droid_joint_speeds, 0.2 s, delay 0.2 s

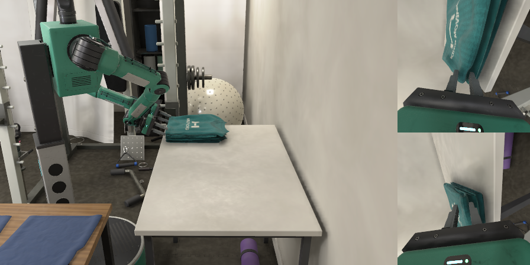R joints 63 -14 -137 76 -151 105 60, 494 30 868, 80 -44 -41, -36 20 -91, 26. L joints 12 41 -48 90 -19 -8 -29, 597 215 865, 80 -45 -41, -37 19 -91, 26. Torso joints 835. Base. Camera -217 -1734 1657, 43 81 -39, 88 -47 -2

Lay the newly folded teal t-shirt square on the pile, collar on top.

[-0.05, -0.06, 0.00, 0.00, 0.01, 0.07, 0.02, 0.76, -0.15, 0.05, 0.11, 0.08, -0.04, 0.03, 0.00, 0.76, 0.000, 0.000, 0.000, 0.00]
